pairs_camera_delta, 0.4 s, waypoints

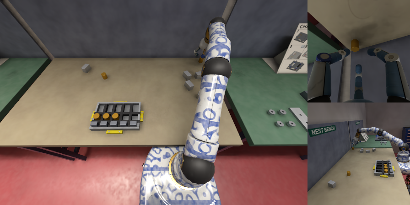R 348 -352 809, 14 12 98, -62 -77 18, 50, tips 0 -33 146, 28 17 146, -29 16 147. Base. Head 0 55. Camera 1416, 0 -57 -82

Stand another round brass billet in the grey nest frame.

position x=+30 y=-16 z=+27 rotation rx=+4.4 ry=+1.4 rz=+0.3 grip=-1 thumb thumb_x=+0 thumb_y=+0 thumb_z=+0 index index_x=+0 index_y=+0 index_z=+0 middle middle_x=+0 middle_y=+0 middle_z=+0 | base forward=+0 left=+0 turn_left=+0.0 | head pan=-0.1 tilt=-0.1
